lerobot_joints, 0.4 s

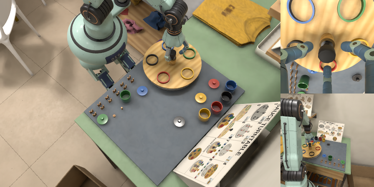R joints -15 1 118 -4 50 32, 351 96 155, 0 0 -100, 97 -24 0, 58, tips 0 -37 146, 32 18 146, -32 19 147. Torso joints 172. Base. Camera 797 -463 1171, -36 27 -89, 71 70 -7
{"j1.pos": -15.4, "j2.pos": 0.6, "j3.pos": 118.4, "j4.pos": -4.0, "j5.pos": 50.4, "j6.pos": 31.8, "grip.pos": 41, "thumb_x.pos": 0.0, "thumb_y.pos": -37.5, "thumb_z.pos": 146.2, "index_x.pos": 31.9, "index_y.pos": 18.3, "index_z.pos": 146.3, "middle_x.pos": -31.7, "middle_y.pos": 18.7, "middle_z.pos": 146.6, "t1.pos": 172.0, "forward.pos": 0.0, "left.pos": 0.0, "turn_left.pos": 0.0}

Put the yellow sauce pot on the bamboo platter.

{"j1.pos": -13.0, "j2.pos": 1.9, "j3.pos": 110.6, "j4.pos": -3.1, "j5.pos": 56.8, "j6.pos": 29.4, "grip.pos": 41, "thumb_x.pos": 0.0, "thumb_y.pos": -37.7, "thumb_z.pos": 146.1, "index_x.pos": 32.1, "index_y.pos": 18.6, "index_z.pos": 146.3, "middle_x.pos": -32.1, "middle_y.pos": 19.3, "middle_z.pos": 146.6, "t1.pos": 172.0, "forward.pos": 0.0, "left.pos": 0.0, "turn_left.pos": 0.0}
